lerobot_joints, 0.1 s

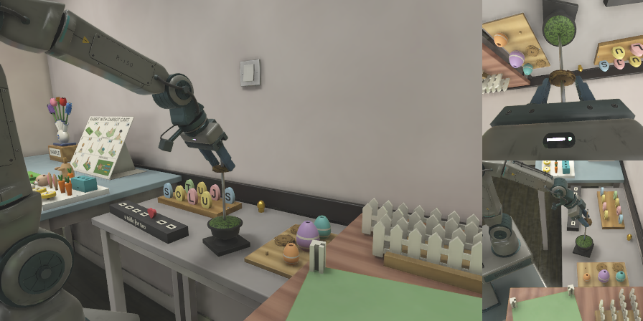R joints 21 -10 -11 124 -5 31 4, 421 -243 223, 48 -32 -81, 56 83 0, 50. Torso joints 301. Base. Camera -323 -451 381, 96 20 -19, 20 -98 -4
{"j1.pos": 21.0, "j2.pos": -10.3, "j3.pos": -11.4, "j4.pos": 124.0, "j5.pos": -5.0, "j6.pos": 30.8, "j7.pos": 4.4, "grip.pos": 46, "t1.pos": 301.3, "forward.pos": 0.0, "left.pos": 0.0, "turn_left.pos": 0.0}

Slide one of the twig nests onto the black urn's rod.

{"j1.pos": 20.9, "j2.pos": -7.3, "j3.pos": -12.1, "j4.pos": 129.6, "j5.pos": -4.5, "j6.pos": 22.1, "j7.pos": 4.0, "grip.pos": 39, "t1.pos": 301.3, "forward.pos": 0.1, "left.pos": 0.0, "turn_left.pos": 0.0}
